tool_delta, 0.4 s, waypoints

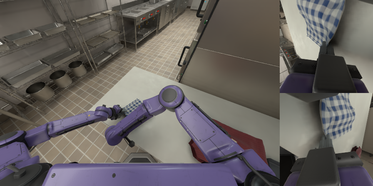R -38 654 226, 44 74 50, 53 -67 52, 3. L -118 655 333, 50 74 45, -53 67 -52, 6. Base. Head 0 52. Camera 684, 0 79 62, 100 0 0

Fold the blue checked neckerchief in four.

R499500497505499500523 L499501497495501499520 B500500500
